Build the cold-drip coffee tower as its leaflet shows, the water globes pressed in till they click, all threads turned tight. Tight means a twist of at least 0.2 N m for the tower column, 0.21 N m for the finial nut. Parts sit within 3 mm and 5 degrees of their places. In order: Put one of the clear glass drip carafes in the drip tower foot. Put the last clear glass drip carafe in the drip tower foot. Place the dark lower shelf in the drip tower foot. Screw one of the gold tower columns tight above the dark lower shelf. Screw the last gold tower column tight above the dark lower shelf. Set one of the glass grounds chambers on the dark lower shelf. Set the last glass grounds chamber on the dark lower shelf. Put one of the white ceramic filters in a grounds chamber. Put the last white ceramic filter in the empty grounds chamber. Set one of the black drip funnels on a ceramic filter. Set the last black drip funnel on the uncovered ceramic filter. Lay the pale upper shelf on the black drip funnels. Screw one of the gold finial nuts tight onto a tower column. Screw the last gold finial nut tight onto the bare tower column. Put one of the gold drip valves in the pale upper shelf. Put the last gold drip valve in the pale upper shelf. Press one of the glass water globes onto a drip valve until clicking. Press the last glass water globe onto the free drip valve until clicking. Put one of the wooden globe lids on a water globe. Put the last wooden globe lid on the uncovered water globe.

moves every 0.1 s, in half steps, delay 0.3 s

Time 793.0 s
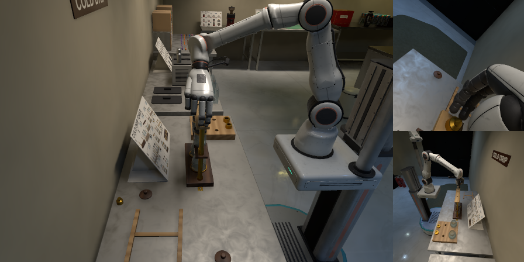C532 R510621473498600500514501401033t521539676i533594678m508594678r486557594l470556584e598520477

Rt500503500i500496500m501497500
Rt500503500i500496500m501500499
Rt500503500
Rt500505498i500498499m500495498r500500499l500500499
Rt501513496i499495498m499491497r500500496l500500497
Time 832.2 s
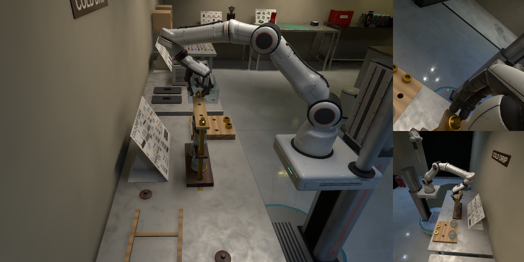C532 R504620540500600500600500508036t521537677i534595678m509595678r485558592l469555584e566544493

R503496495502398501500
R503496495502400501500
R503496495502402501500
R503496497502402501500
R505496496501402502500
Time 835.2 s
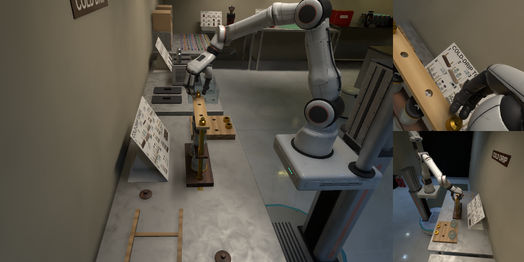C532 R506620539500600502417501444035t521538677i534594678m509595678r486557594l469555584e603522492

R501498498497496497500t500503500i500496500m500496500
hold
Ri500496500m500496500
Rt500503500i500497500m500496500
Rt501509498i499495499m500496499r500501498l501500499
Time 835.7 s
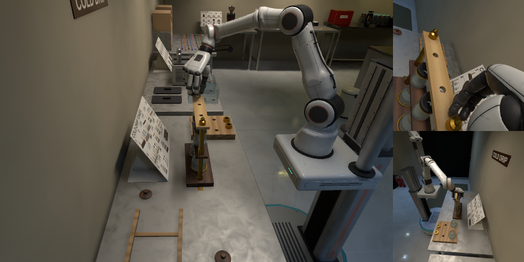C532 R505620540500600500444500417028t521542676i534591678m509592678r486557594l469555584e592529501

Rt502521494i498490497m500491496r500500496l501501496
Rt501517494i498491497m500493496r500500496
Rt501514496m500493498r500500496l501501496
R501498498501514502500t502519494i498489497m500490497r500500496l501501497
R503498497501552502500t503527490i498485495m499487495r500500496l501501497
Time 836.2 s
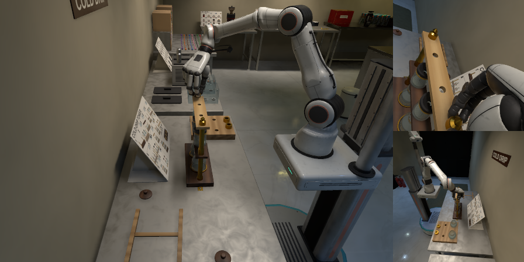C532 R505620540500600500444500417018t522547676i533587678m509587677r486557591l470556582e592529502

R503498497500584500500t503529489i498485495m499487494r500501496l500501497
R503498497501590502500t503532488i498484495m499486494r500501496l500501497
R503498495502586501500i497484494r500501496l500501497
R503496495502576501500r500501496l500501497
R503498495503564503500l500501497
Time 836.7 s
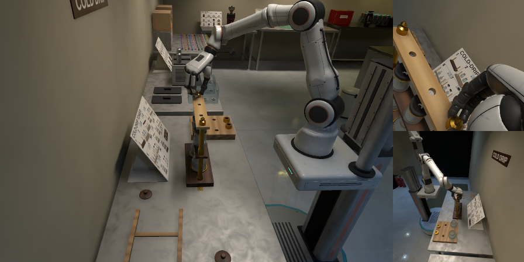C532 R505620539501600499414501448017t522548675i534586678m508586677r486557586l470558577e599524496

R501498498503554503500r499501498
R501498498502550501500r499502498
R501498498502548499500
R501498498504544499500
R501498498504538499500
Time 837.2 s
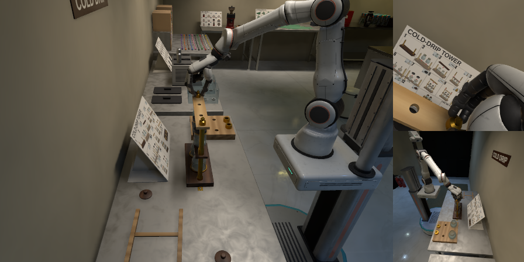C532 R505621539500600499400500509017t521548676i534586678m508587677r486559581l469559573e611517482

R501498498502536499500
R501498498502534499500
R501498498502534499500
R501498498502536499500
R501498498502538499500
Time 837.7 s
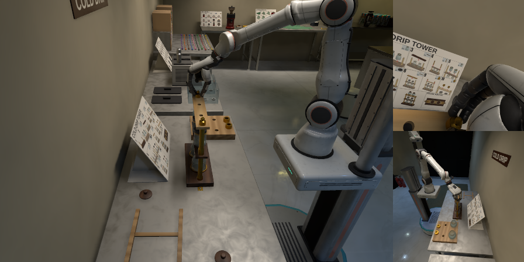C532 R505621539501600499411501546017t521548675i534586678m508587677r486560580l469559572e616516476

R501498498502540499500
R501498498502540499500
R501498498502538499500
R502498499500540500500
R502498499499556498500
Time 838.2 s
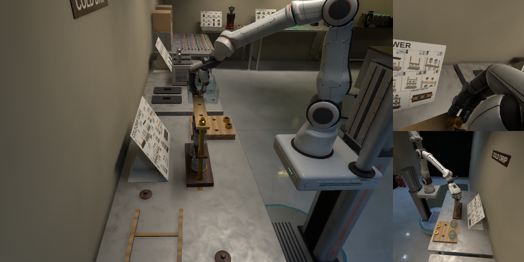C532 R505621538500600500432500573017t521549675i534586678m508587677r486560580l469559572e616516474

R500498500501574498500
R500498500501586498500
R500498500501592498500
R500498500499596498500
R501498502499600498500
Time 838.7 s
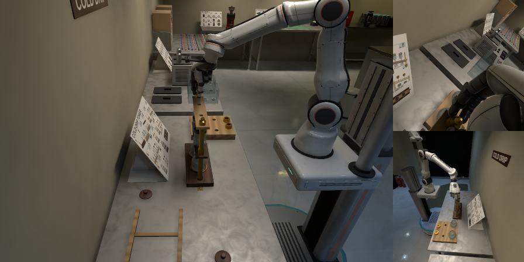C532 R505621538500600499479500598017t522549675i534587678m508587677r486560580l469559572e609517475

R501498502499598498500
R501498502499600496500
R501498502497602497500
R503500503498604499500
R503498503498602499500t503527490i497484495m500486494r500501499
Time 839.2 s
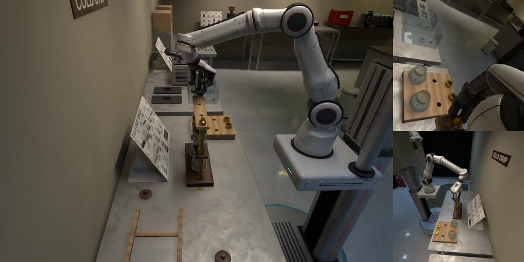C532 R504620539499600500564501577017t522548676i534587678m508587677r486560580l469559572e585526481

R502498501498574499500t501513496i499493498m500494497r500501500
R502498499498532501500t500500499i500501500m500501500r500499500
Rt500499500i500501500r500499500
Rt500499500i500502500m500501500
Rt500499500i500502500m500502500
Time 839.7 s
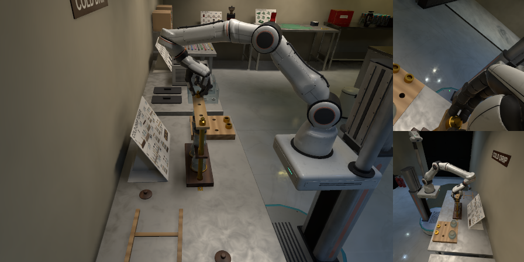C532 R504620540500600500600500507018t521548676i534587678m509587677r486560580l469559572e567543493

Rt500497500i500504500m500504500
Rt500492500i500507500m500507500r500500505l501498505
Rt500493501i500505500m500505500r500499505l500498504
Rr500498510l501497508
Rl500499505
Rr500499506l500500504
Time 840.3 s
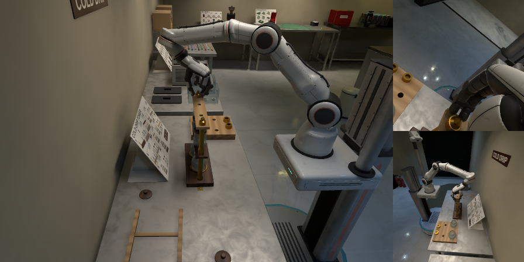C532 R504620539500600499600500506028t521543676i534593678m509592678r486559581l469559573e566544493

Rr500500503l500500502
Rr500500503l501499503
Rl501499503
R504498499500498500500t500499500
R504498499500470500500
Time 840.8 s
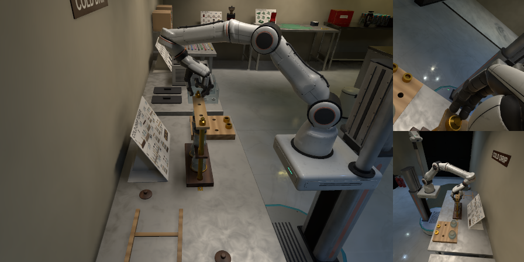C532 R504620539500600499600500506036t521538677i534595678m509595678r486557592l469556582e566544493

R503498497502428499500
R503498495502402499500
R502496493502398499500
R503496495502398501500
R503496495502400501500
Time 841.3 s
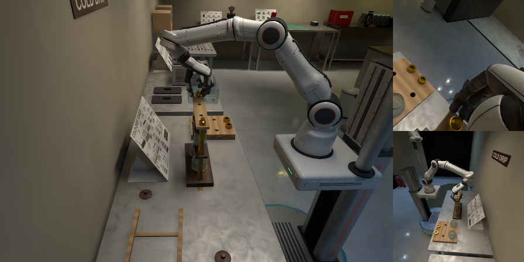C532 R504621539500600499592500540037t521537677i534595678m509595678r486557594l470555584e570539489

R505496496501402502500
R505496496501402502500
R505496496502402501500
R505496496502408501500
R506496498501416504500
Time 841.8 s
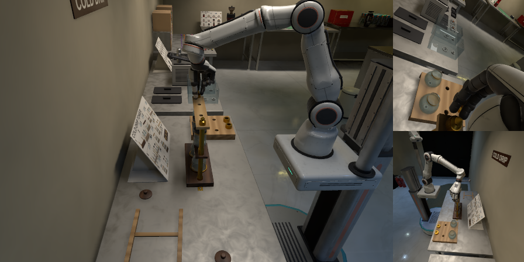C532 R504621539501600499522501598037t521537677i534595678m509595678r486557594l470555584e592523479

R504496501499428504500
R504496501501444504500
R502496501501456502500
R502496499501462502500
R504498501499462502500
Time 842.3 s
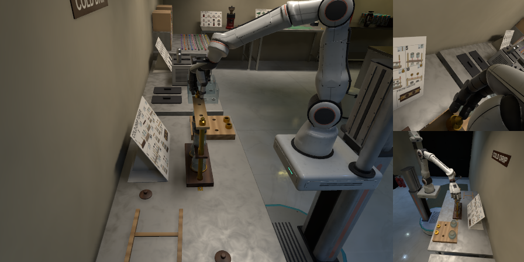C532 R505621538502600500447501585037t521537677i534595678m509595678r486557594l470555584e612516475

R504500501499462502500
R503498503499462502500
R502498501501464502500
R501498502501466502500
R502498501498466501500
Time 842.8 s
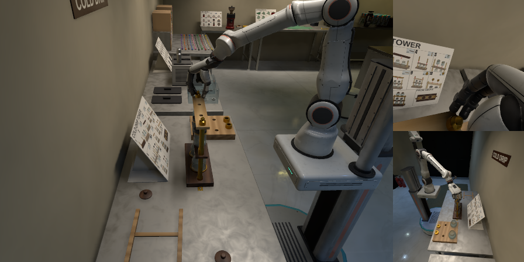C532 R505621538501600500419501559037t521537677i534595678m509595678r486557594l470555584e616516474

R502498501498464501500
R502498499498462501500
R502500499498458501500
R501498502498452501500
R501498502498448501500
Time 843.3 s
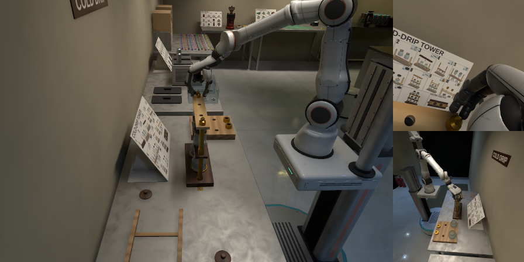C532 R506621539501600501404501529037t521537677i534595678m509595678r486557594l470555584e615516477

R501498502498448501500
R501500502498438501500
R501500502498426501500
R501500502498416499500t500501500
R501500502498408499500t501506499i499497500m500498500r500500499l500500499
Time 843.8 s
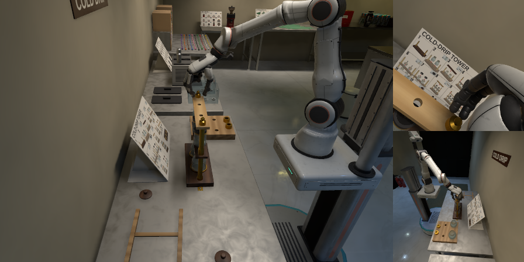C532 R506620539500600502401501483037t521537677i534595678m509595678r486557594l470555584e610518484

R501502502497410497500t500501500i499500500m501500500r499500500l500500501
R501502502495444497500t501509498i499496499m500496499r500500499l500500499
Rt500500501i500498500m500498500r500500501l501500501
Rt500503500i501496500m500496500
R503498497499500498500t499501501i501497501m500497501
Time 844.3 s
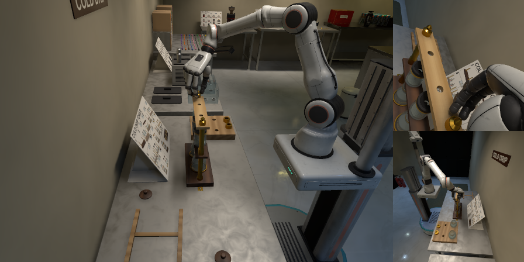C532 R505620540499600502442501419033t522540676i533594678m509594678r486557593l469555584e595527499

Rt500504500i500496500m500496500
Rt500504499m500498499r500500499
Rt501517495i498491497m500492497r500500496l500501497
Rt502520494i498490497m499491497l501500496
R501498498500522500500t503526491i498486495m499487495r500500496l501501496
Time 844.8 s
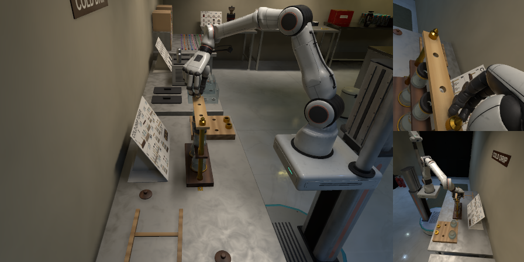C532 R505620540500600500444500417023t521545677i534589678m509589678r486557594l470555585e592529502

R501498498500562500500t504530489i498484495m499486494r500500496l501501496
R503498497501586502500t503532488i498483495m500486494r500500496
R503496495501590504500i497484495r500501496l500501497
R503496495503586503500m500486494r500501496l500501497
R503498495502574501500r500501496l500501497
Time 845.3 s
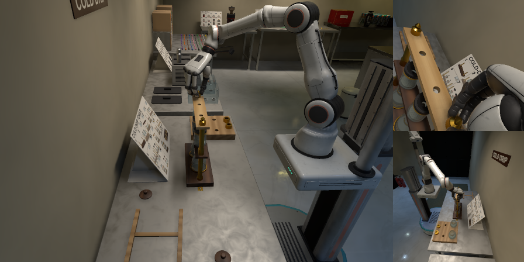C532 R505621540501600500423501437016t523549676i534586677m508586677r486557588l470557579e596526498

R501498496502560501500
R501498496502552501500r499501496l500501497
R503498495502552501500
R501498496502548501500
R501498496502542499500t502531487r500502499l500501499
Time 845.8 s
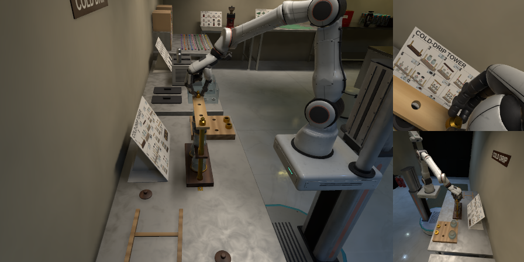C532 R505621539501600499400501501016t522549676i534586678m509586677r486558583l470558575e610518483

R501498498502536499500
R501498498502534499500
R501498498502536499500t502530488i497484494m499485493r499502499
R501498498502536499500
R501498498502536499500
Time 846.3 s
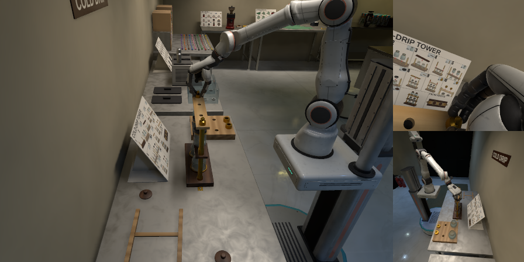C532 R505621539500600499409501541015t522549675i534586678m509587677r486560580l469560573e615516477

R499498498502536499500
R499498498502538499500
R499498498501540498500
R499498498501540498500
R499498498502542499500
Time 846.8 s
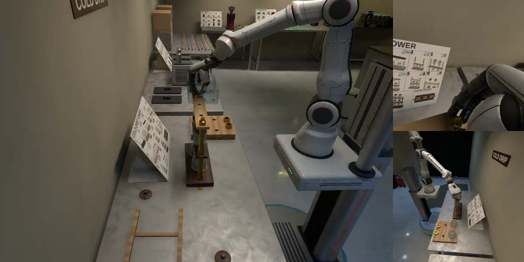C532 R505621538500600499428500569015t522550675i534586678m508586677r485561579l469560572e616516474

R500498500502558499500
R500498500499576498500
R500498500499588498500
R500498500501594498500
R501498502501598498500
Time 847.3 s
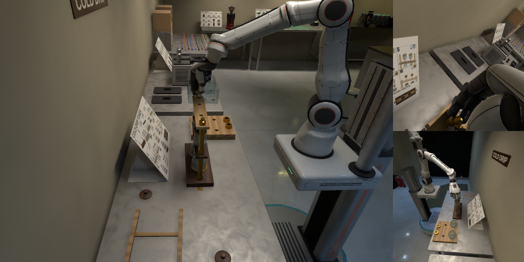C532 R505621538499600500467500594015t522550675i534586678m508586677r485561579l469560572e612516475

R501498502499598496500t501530488
R501498502497598497500
R501498504498600499500
R503498503499602498500
R503498503498602499500
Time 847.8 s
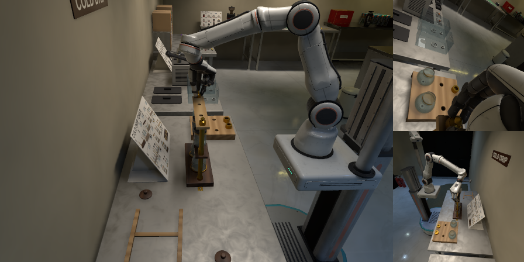C532 R504621539499600500552500585015t522550675i534586678m508586677r485561579l469560572e589524479

R502498501498598499500t500524491i497487495m500488495
R504498501498566499500t500509497i499495498m500495498
Rt500499500i500501500m500501500
R504498499498504501500m500501500
Rt500499500i500502500m500502500
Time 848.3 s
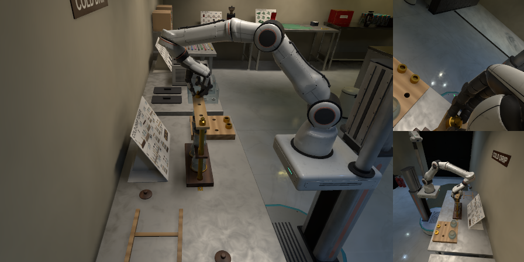C532 R504621540500600501599500511015t522549675i534586678m508586677r485561579l469560572e568541491

Rt500499500i500503500m500502500
Rt500495500i500506500m500505500r500499501l500499501
Rt500492500i500508500m500508500r501497504l501497504
Rt500492500i500505500m501505500r500498504l502495506
Rt500496500r500498509l501498505
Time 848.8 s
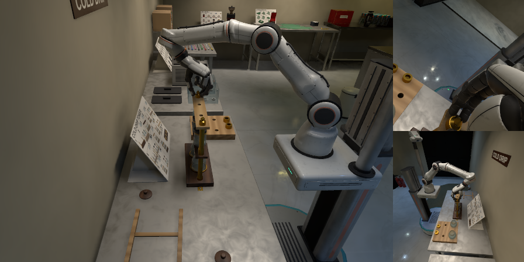C532 R504621540500600500600500506022t522546676i534589678m508589677r485561579l469560572e566544494

Rl500499503
Rt500500501m500500501r500499504l500500502
Rr500500503l501500502
Rr500500503l501500502
Rl501500502
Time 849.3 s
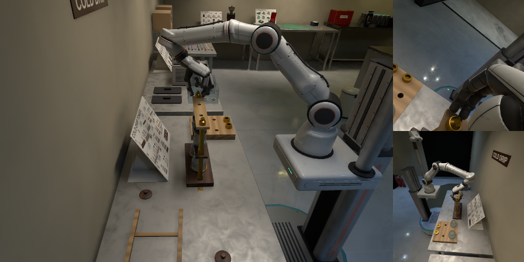C532 R504621540500600500600500506036t521538676i534595678m509595677r486558589l469556579e566544494

R501498498500496500500i499501501r500500503l500500502
R501498498500462500500l500500503
R503498497500420500500
R505496495502400499500m500501500l501500502
R503496495502396501500
R503496495502400501500
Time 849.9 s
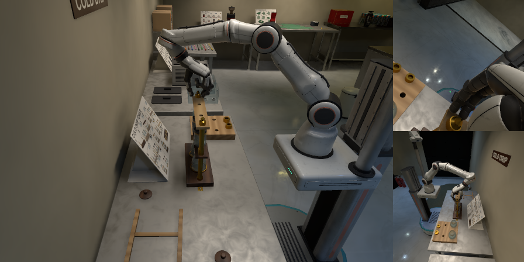C532 R504621540500600499598500517036t521538677i533596678m509595678r486558593l469556583e567542492

R503496495502400501500
R505496495502402501500
R505496496501402502500
R506496498501404502500
R506496498501410502500
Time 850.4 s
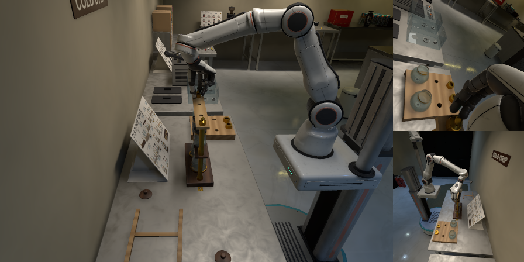C532 R504621539501600499544500590037t521538677i533596679m509596678r486558594l470556584e588525480

R505496496501416504500
R504496499501430504500
R504496501501448504500
R504498501501458502500
R504498501499462502500
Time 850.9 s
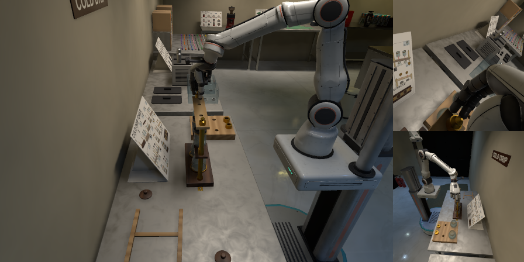C532 R505621538502600499460501591037t521538677i533596679m509596678r486558594l470556584e610517475

R502498501499462502500
R502498501501462502500
R502498501501464502500
R502498501499466502500
R502498501498464501500
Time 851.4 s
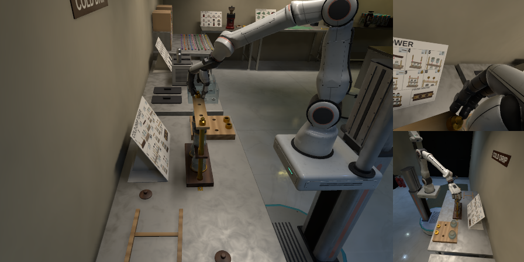C532 R505621538501600500425501566037t521538677i533596679m509596678r486558594l470556584e616516474

R502498501498464501500
R502498501499464502500
R502500501498462501500
R501498502498456501500
R501498502498452501500
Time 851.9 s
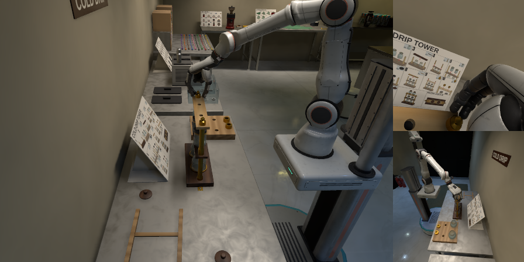C532 R505621539501600501407501538037t521538677i533596679m509596678r486558594l470556584e616516476

R500498500499450502500
R502500499498446501500
R502500501498436499500
R501500502498424499500
R501500504498414499500t500501500i500498500m500498500
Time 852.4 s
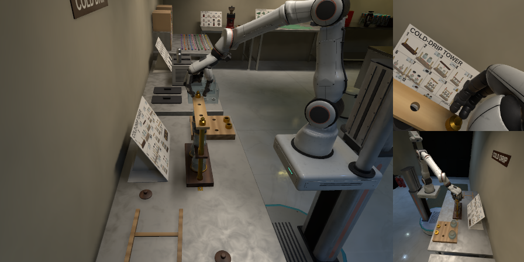C532 R505621539500600501400500497037t521538677i533596679m509596678r486558594l470556584e611517482

R501502502498408499500
R501502502498418499500t500505500i500494500m500496500
R500500500495452497500t500506500i500493500m500494500
R502500499495484497500i500493500
Rt500501499i500497499m500498499
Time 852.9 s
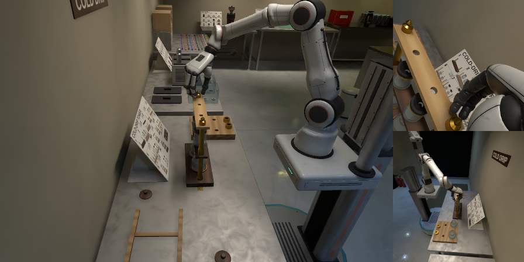C532 R505620539499600502428501431035t521538677i533595679m509595678r486558594l470556584e598525497

Rt500507498i500495498m500497498r500500498l500500499
Rt501513496i499492497m500494497r500500496l501500496
Rt501519495i499490497m500491497r500500496
Rt502521494i498489497m500490497r500500496l501501496
R501496498502512499500t503526491i498486495m499488495r500500496l501501496
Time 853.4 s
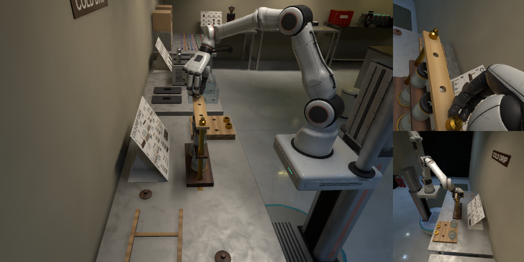C532 R505621540499600500444500417022t522545676i533587678m509589677r486558594l470556584e592529502

R501496498502548499500t503530488i497484494m499485493r500500496
R503496495500582500500t503530488r500501496l500501497
R503496495501590502500t503532487i497483494m500486494r500501496l500501497
R503496495501586504500r500501496l500501497
R503496495503578503500r499501496l500501497
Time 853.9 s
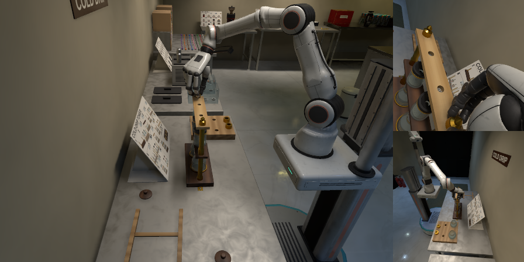C532 R505621540501600500432501427015t522549676i534585677m508586676r486557587l470557578e595527499

R503496495502564501500
R501496496502554501500t504531488i496483494m499485494r499502498l500501498
R501498496502552501500
R501498496502550501500
R501498498502544499500r500502499
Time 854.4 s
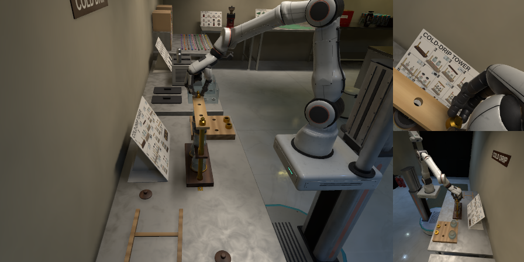C532 R506621539501600499400501493015t521550675i535585677m509587677r486559581l469559573e609518484

R501498498502538499500
R501498498502534499500
R501498498502534499500
R501498498502536499500
R501498498502536499500
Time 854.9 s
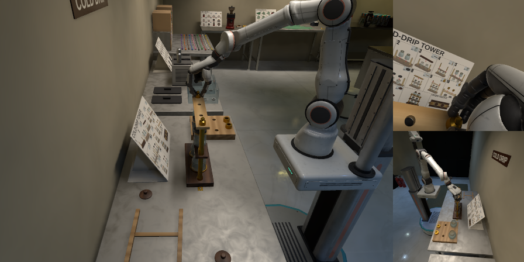C532 R505621539500600499407501536015t521550675i534585678m508586677r486561580l469559572e615516477

R501498498502536499500
R501498498501538498500
R501498498501540498500
R499498498502538499500
R501498498502538499500
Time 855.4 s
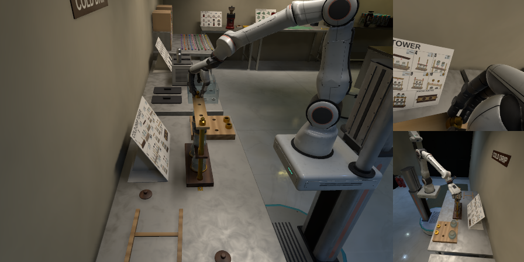C532 R505621538500600499424500565015t521550675i534585678m508587677r486561580l469559572e616516474

R500498500499554498500
R500498500499572498500
R500498500501584498500
R500498500501592498500t505531488i496481493
R500498500499598498500
